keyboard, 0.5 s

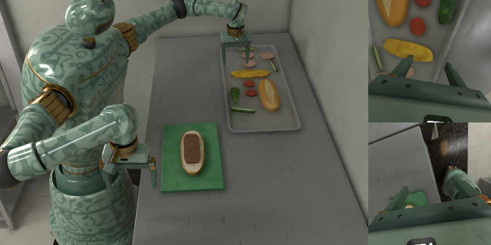R -186 816 807, 0 100 0, -100 0 6, 110. L 155 875 1526, 0 100 0, -100 0 -2, 80. Base. Camera 1774, -4 61 79, 100 6 0

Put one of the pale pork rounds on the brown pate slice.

L> d42 f7 w109
